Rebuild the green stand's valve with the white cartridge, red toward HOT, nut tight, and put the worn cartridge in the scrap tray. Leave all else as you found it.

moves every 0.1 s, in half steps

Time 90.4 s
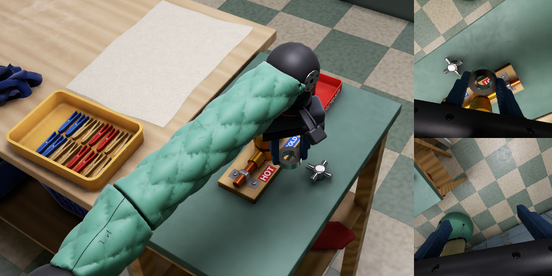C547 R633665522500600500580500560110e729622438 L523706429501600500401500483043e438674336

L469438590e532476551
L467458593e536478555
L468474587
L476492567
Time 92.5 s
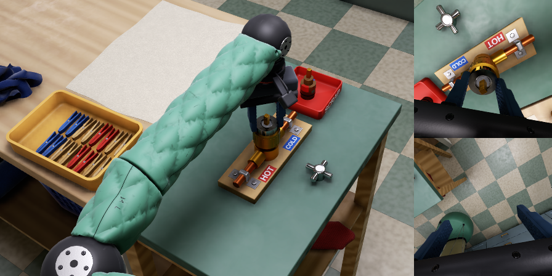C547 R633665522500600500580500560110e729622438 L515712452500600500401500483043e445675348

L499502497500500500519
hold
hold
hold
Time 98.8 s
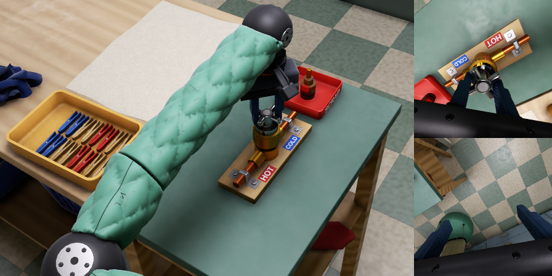C547 R633665522500600500580500560110e728621438 L515707452500600500401500483035e445674348

L499504497500500500540
L499504497500500500540
L500498496500500500521
hold
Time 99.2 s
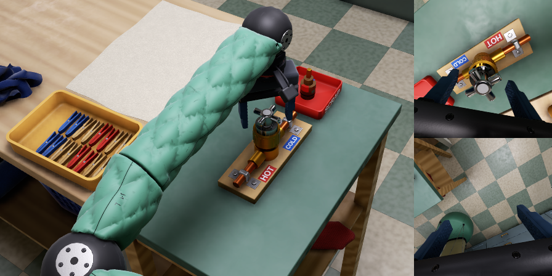C547 R633665522500600500580500560110e729622438 L515708452500600499401500483079e445674348

L500490496
L499470497e506486505
L500446496e510474507
L502420488e510464503
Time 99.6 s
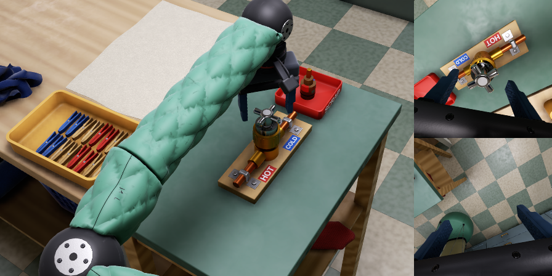C547 R633665522500600500580500560110e729621438 L515701451500600499401500483079e446670348

L507410474e509440491
L512418447e501426469
L517438425e490446459
L514462426e486478466
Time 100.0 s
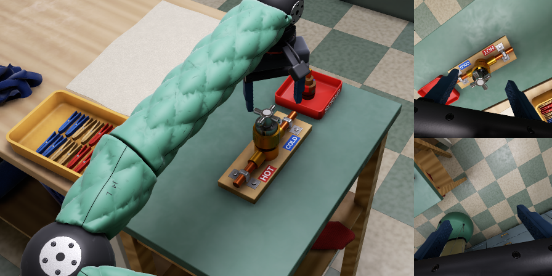C547 R633665522500600500580500560110e729622438 L518686440500600500401500483079e445657341

L512476443e489494478
L508488468
hold
hold
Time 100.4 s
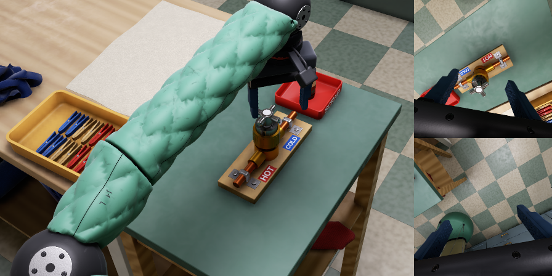C547 R633665522500600500580500560110e728621438 L519684435500600500401500483079e444655337

hold
hold
hold
L498498495
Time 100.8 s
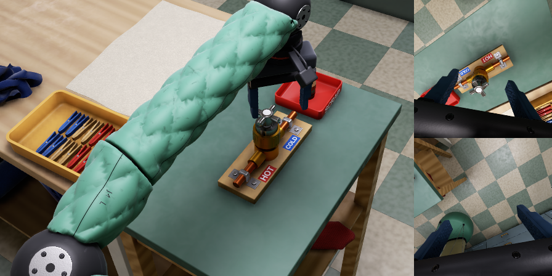C547 R633665522500600500580500560110e729621438 L519684435500600500401500483079e444655337

L498498495
hold
hold
hold
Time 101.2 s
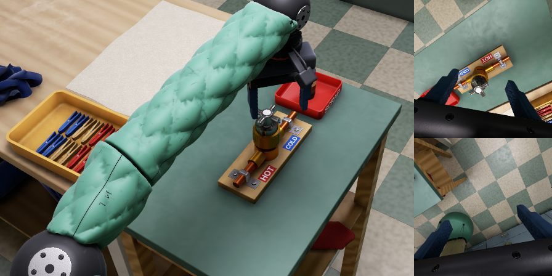C547 R633665522500600500580500560110e729621438 L519684435500600499401500483079e444655337

hold
hold
hold
hold
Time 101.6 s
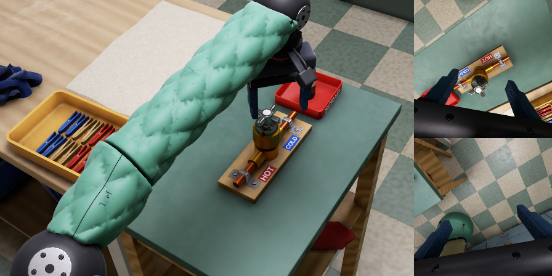C547 R633665522500600500580500560110e729621438 L519684435500600499401500483079e444655337

done
